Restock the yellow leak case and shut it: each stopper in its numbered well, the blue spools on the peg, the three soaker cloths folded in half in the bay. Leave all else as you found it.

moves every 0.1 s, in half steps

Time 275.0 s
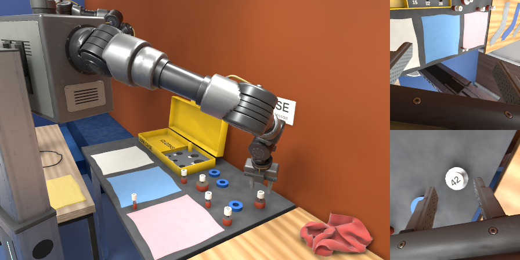C520 R560636468513594531592500460050e528539397 L433542584538576448520438424110e343478598

R507544516
R505530509
R504518508e501508514
R502510504e501500508
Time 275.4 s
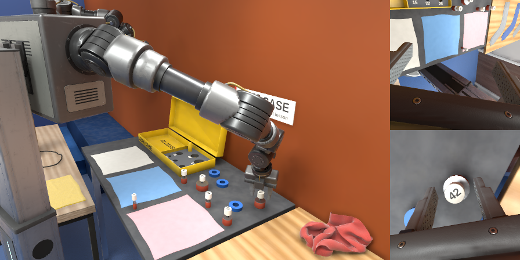C520 R561643470513594531592500460050e528544402 L433542584538576448520438424110e343478598

hold
hold
hold
hold
R501498498500502500494
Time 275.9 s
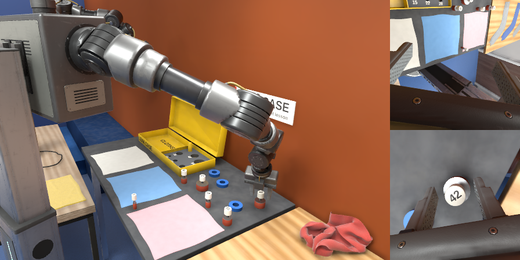C520 R561643471514594531592500460050e528544403 L433542584538576448520438424110e343478598

hold
R498500499500500500500
R498500499500498500494
hold
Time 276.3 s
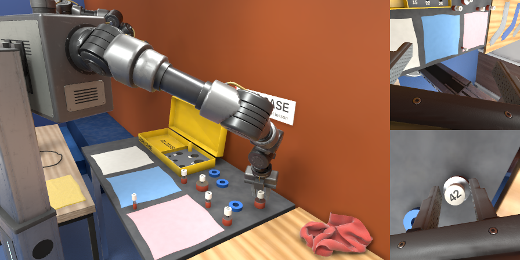C520 R561643470514594531591500460039e528543402 L433542584538576448520438424110e343478598

R500500500500500500494
hold
R500500500500500500494
hold
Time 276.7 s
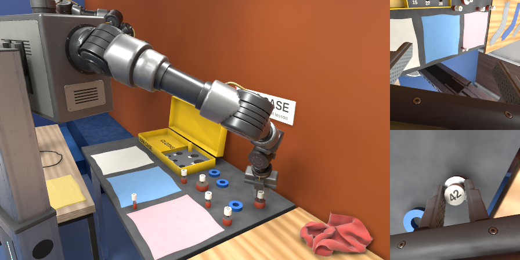C520 R561643470514594531592500460027e528544402 L433542584538576448520438424110e343478598

R500498500500500500494
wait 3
R500500500500500500494
hold
hold
R500482500
